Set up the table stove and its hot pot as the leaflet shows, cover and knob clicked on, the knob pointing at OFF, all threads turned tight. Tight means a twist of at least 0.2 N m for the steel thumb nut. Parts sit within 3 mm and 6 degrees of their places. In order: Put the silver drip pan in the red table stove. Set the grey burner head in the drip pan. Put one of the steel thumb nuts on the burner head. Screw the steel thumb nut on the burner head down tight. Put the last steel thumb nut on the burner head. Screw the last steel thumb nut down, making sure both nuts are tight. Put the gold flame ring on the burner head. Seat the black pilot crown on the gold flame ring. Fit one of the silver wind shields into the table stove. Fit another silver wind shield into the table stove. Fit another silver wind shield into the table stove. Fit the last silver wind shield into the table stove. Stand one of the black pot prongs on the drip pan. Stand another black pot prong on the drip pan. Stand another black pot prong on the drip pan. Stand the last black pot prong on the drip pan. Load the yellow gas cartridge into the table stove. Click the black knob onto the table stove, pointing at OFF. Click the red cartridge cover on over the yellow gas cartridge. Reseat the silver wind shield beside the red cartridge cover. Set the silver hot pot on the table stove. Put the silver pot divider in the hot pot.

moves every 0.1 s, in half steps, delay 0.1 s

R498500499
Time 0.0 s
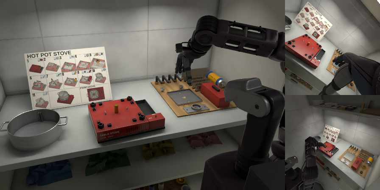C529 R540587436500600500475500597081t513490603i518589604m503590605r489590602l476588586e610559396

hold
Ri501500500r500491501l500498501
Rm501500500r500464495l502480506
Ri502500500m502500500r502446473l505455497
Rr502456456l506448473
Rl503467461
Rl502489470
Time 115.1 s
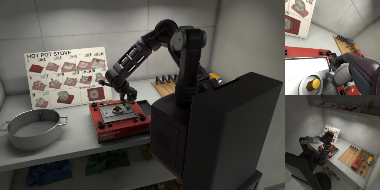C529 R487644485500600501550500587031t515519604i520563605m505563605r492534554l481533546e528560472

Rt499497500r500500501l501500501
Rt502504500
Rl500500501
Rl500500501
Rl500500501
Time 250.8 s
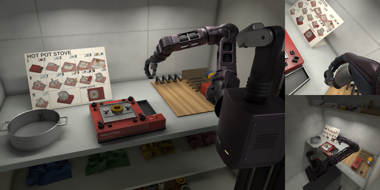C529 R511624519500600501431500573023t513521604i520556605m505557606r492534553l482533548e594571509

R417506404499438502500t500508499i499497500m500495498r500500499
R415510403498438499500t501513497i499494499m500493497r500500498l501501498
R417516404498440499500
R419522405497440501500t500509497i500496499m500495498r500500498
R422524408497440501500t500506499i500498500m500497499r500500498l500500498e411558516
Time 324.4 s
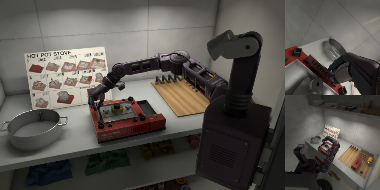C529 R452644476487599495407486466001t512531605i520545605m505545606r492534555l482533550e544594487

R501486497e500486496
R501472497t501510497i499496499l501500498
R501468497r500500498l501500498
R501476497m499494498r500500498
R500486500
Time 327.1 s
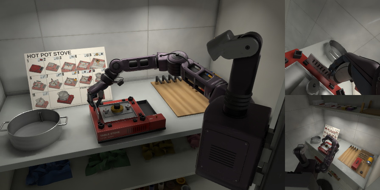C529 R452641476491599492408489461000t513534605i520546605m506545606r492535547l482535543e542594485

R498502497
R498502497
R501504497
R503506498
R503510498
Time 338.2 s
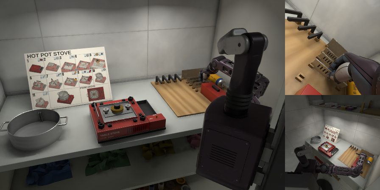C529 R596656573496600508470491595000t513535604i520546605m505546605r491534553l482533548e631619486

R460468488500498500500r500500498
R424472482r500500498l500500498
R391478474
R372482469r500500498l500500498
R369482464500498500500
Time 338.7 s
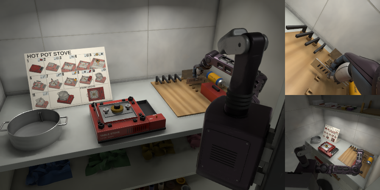C529 R581648570496600508469491595000t513534605i520546605m506545606r492534551l482533545e628615488

R371482458
R374482455r500501498l500501499
R375482449
R377482443500498500500e433460522
R382482439e428456519
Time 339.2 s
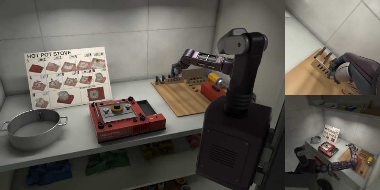C529 R548644559496600508469491595000t513534605i520546605m506545606r492534548l482534543e614605496

R384480435
R382482432
R384484433500498500500
R387484430e406466500
R388484426e405460491
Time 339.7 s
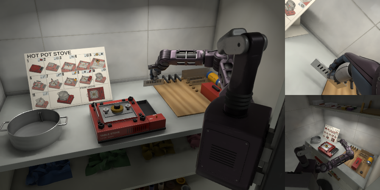C529 R515640541497600508468491594000t513534605i520546605m506545606r492534548l482534543e588593499

R391480423e403462484
R395480417e404468478
R400482413500498500500e408476473
R406482408e408474465
R409482405500498500500e408464452
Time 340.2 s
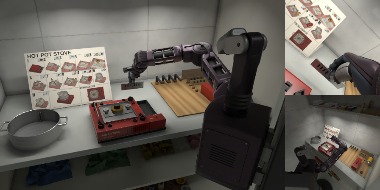C529 R487636520497600508467491594000t513534605i520546605m506545606r492534548l482534543e562585493

R412482408e410464445
R430498425e428484454
R449514446e447502468
R475524470
R491522487
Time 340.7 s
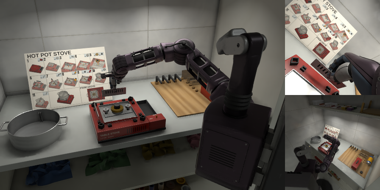C529 R469635502497600509466491594000t513534605i520546605m506545606r492534548l482534543e546581483

R501514496
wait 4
R501498498
hold
R502498499
hold
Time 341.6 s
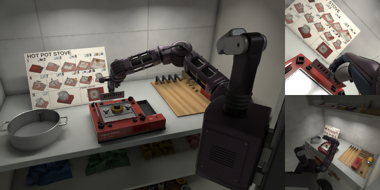C529 R468638501497600508466491594000t513534605i520546605m506545606r492534548l482534543e545582483

hold
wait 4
R499504496502498499500
R497508497
R497512497503500497500
R499510498501500496500
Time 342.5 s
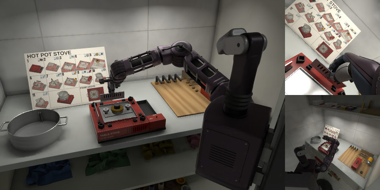C529 R468639501497600509465490593000t513534605i520546605m506545606r492534548l482534543e544583483

Rt502510497i499497499m499494497r500501499l500501500
hold
R501498496
hold
hold
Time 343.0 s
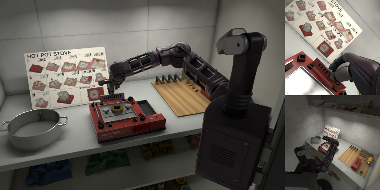C529 R468641501499600510465491593000t513534605i520546605m505545605r492535547l482535543e543584482

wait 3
R501498498499494502500
R501498498499490504500
R501498496497488503500
R501498496498490501500
R501500498t500510496i499495498r500501499
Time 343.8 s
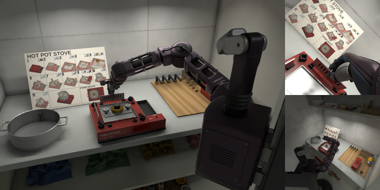C529 R468641501497600508460491591000t513534605i520546605m505545605r492535547l482535543e545584484

R500502500500498500500
R502502501
R502502501
R502502501
R501502498
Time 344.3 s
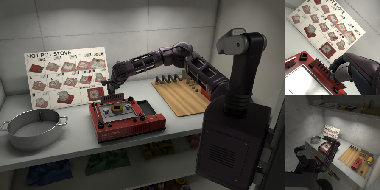C529 R468642501497600508458492590000t513534605i520546605m505545605r492536547l482535543e546584485

R501504498
R501506496
R501508496
R501510496
R501508498
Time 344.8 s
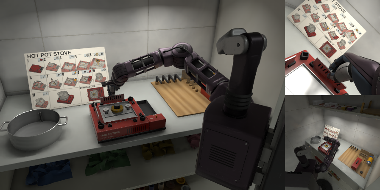C529 R468644502497600508458492590000t513534605i520546605m505545605r492536547l482535543e546586485

hold
hold
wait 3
Rt500505499i500498500m500497499
Rt499500500i500499500m500499500
Rt500498500i500502500m500502500
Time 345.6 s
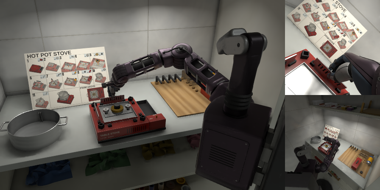C529 R468644502497600508458492590000t513533605i520546606m505545605r492536547l482535543e546586485

Rt500496500i500504500m500504500
Rt500494499i500507499m500507499r500499501l500500501
Ri500505500r500498505l500499503
Rt500497500i500502500m500503500r500499504
Rr500498504l501499504
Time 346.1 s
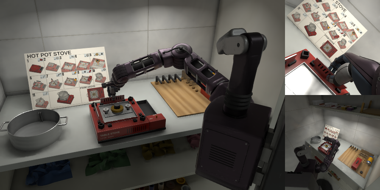C529 R468645502497600508458492590013t512527604i520553605m505552605r492535550l482534546e546586485

Rr500499504l500500503
Rr500499504
Rr500501503
Rr500500502l501499502
hold
R499492496t500499500i500501500m500501500
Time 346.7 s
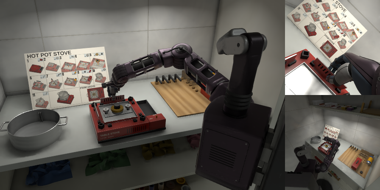C529 R468644502497600508458492590013t512527605i520552605m505552605r492534555l482533549e546586485

R499478496
R508460502
R520442510m500501500e526470503
R545450525e549472516
R578476546500502500500e578484533
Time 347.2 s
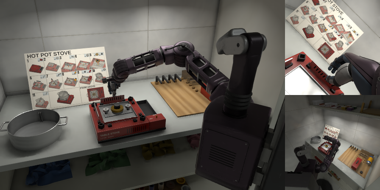C529 R470637503496600508458491590014t512526605i520553605m505553605r492533556l482533550e548582485

R602502565500504500500e597504545
R609512569500504500500e606514543
R610512567e606518535
R608510567500504500500e607524527
R608512567e605530520
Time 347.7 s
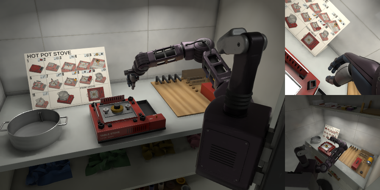C529 R497637520496600508460491591015t512526605i520553605m505553605r492533556l482533550e578584496

R608514567501504498500e604544516
R606512566e601558511
R607512569500504500500e598556501
R607512569500504500500e592554493
R609510569502504501500e582554489
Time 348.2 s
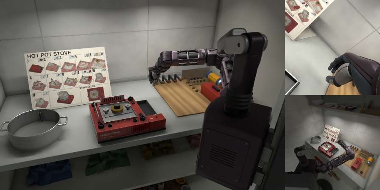C529 R522640537496600508463491592015t512526605i520553605m505553605r492533556l482533550e600594498

R609512569502504499500
R609512569502504499500
R607512569500504500500
R607512569500504500500
R608512567502504499500
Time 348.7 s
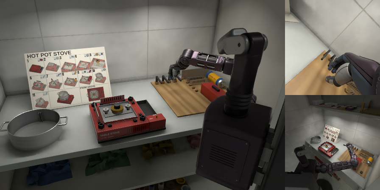C529 R550643555496600508466491593015t512526605i520553605m505553605r492533556l482533550e618607494

R608512567502504499500
R605510568500504500500
R601510567500504500500
R591510558502504499500
R573506544
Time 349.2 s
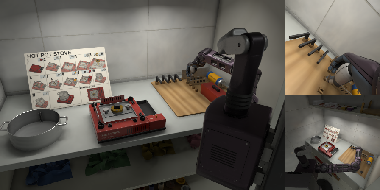C529 R581647575496600508469491595015t512526605i520553605m505553605r492533556l482533550e624611491

R554504535502502499500
R538502526
R525500516
R511500505
hold
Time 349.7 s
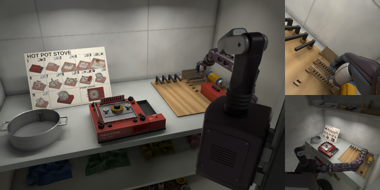C529 R593648582497600509470490595015t512526605i520553605m505553605r492533556l482533550e621610492

R499498498500502500500
hold
hold
hold
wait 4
R495500494
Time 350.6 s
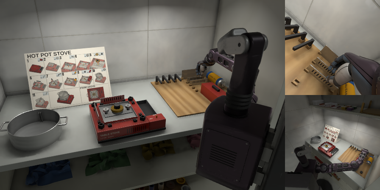C529 R593648583497600509471490595015t512526605i520553605m505553605r492533556l482533550e621610493

hold
hold
hold
R499510498
R499522498
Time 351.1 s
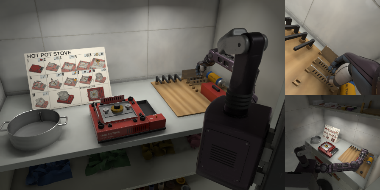C529 R592648582497600509470490595015t512526605i520553605m505553605r492533556l482533550e622610492

R499532498
R499536496
R499530496
R499520496
R499508498
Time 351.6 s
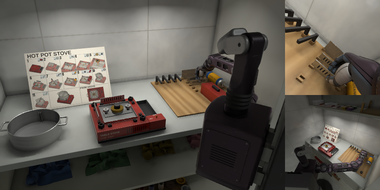C529 R592657582497600509471490595015t512526605i520553605m505553605r492533556l482533550e622611492

hold
hold
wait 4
R501498498498498499500t500506500i500495500m500495500
R501496498
R499496498499498502500t500506500i500495500m500495500
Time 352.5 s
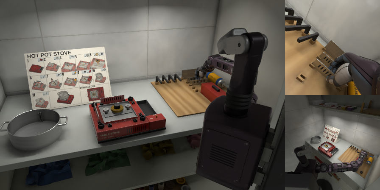C529 R592657582497600508470491595010t512528605i520551605m505551605r492533556l482533550e621611493

Rt500506500i500495500m500495500
Rt500506500i500495500m500495500
Ri500494500m500495500
Rt501505498i499498499m500499499
R501498498t501510496i498496498m500497498r500500498l500500498
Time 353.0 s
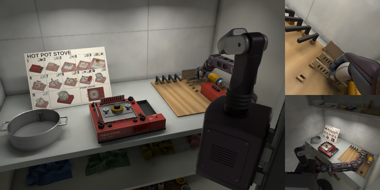C529 R592657582496600508469491595000t512533606i521546606m505546606r492533556l482533550e621611493

R501486498t501512495m500497497r500500497
R495472494i499494498m499495498
R485466481500496500500r500500497l501500498
R473468465500492500500t501510497m499494498
R449474437501484498500
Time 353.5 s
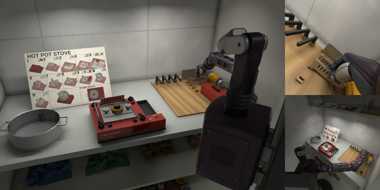C529 R591652580496600508468491594000t512534605i520545606m505546606r492533552l483533547e624611491

R427480414501476498500r500500498l500500498
R415482400500472500500
R410484395498472501500e525522480
R409484392498476501500r499501498l500500498e514516489
R407484392498478499500e506506495
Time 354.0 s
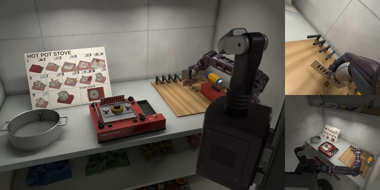C529 R571647558495600508449490585000t512534605i520545606m505545606r492533550l483533545e631617486

R409486392498482499500e498500501
R408486394498484501500
R408486394498488501500t502511496r500501499l500501499
R406486393498492499500
R408486394
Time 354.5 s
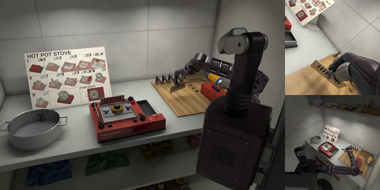C529 R548643531494599508438490578000t512534605i520545606m505546606r491534548l482534543e628613489

R408484394
R410486395
R410484395
R410484395498504499500e390430528
R409484392498508499500e371406514
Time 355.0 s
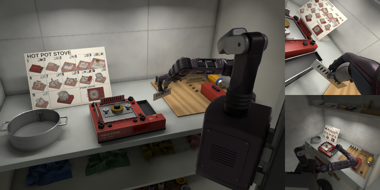C529 R527639507494600508438490578000t512534605i520545606m505545606r492535548l482534543e612603496

R410484395500512500500e360384493
R412484395500516500500e350372463
R412484395500520500500e343370431
R412482395500524500500e344378398
R414482396500524500500e358394373
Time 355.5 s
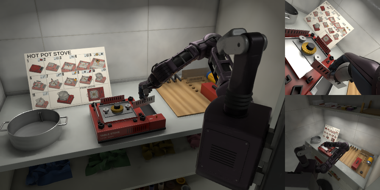C529 R504636480495600508447491585000t512534605i520545606m505545606r492535548l482534543e574574491

R418486401500524500500e379416358
R432500418500520500500e402450378
R451514440499514502500e429488421
R474524467499508502500
R491526487
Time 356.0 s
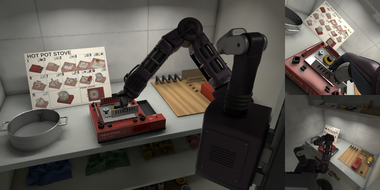C529 R485635457497600509466491593000t512534605i520545606m505545606r492535548l482534543e543557460

hold
R501504498500498500500
hold
R501500498
hold
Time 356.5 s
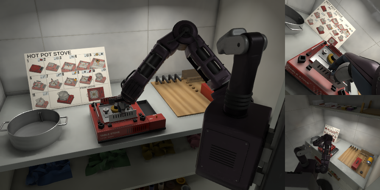C529 R484638457497600509466491593000t512534605i520545606m505545606r492535548l482534543e541558460

hold
hold
R502500499
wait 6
R499504498502502501500
R496510499504504501500i498494498m500494497r500501499l500501500
R494512498504504499500
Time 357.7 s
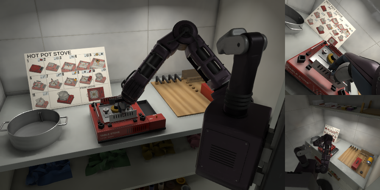C529 R484639457497600509466490594000t512534605i520545606m505545606r492535548l482534543e541559460

R496510499504504499500
R498506499
hold
hold
hold
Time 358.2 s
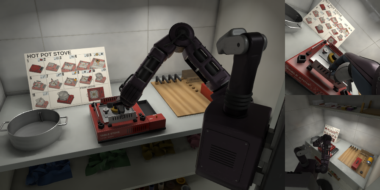C529 R483641457497599512469488594000t512534605i520545606m505545606r492536547l482535543e538560459

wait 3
R499498496499500502500
R499498496499498502500
R501500496
R502502499
R502504501
hold
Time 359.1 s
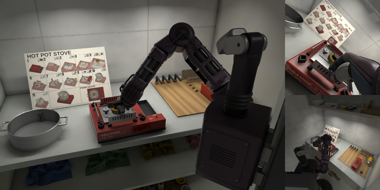C529 R483641457496599511468488594000t512534605i520545606m505545606r492536547l482535543e539560459

R500502500
R500504500
R501504498
R499506496t501510496
R499510496
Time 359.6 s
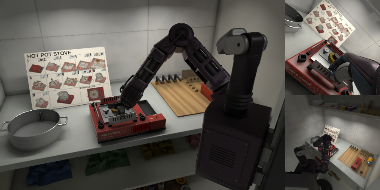C529 R483642457496599511468488594000t512534605i520545606m505545606r492536547l482535543e538561459

R501512498
R501508498
hold
hold
hold
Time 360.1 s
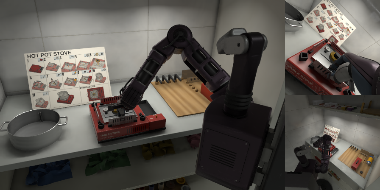C529 R483644457496599511468488594000t512534605i520545606m505545605r492536547l482535543e537562459

hold
R501500498
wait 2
Rt501505499i499497499m500498499
Rt499500500i500499500m500499500
Rt500498500i500502500m500502500
Rt500496500i500504500m500504500
Rt500494499i501510500m500507499r500500501l500500501
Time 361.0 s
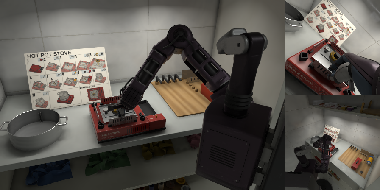C529 R483644457496599511468488594003t512531605i520546606m505547605r492536547l482535543e537562459

Ri500507500m500505500r500497503l501498502
Rt501497500i500503500r500498505l500498504
Ri500499499r500499503l500499503
Rt501500500r500500502l500500502
Rt500501500r500499502l500501503
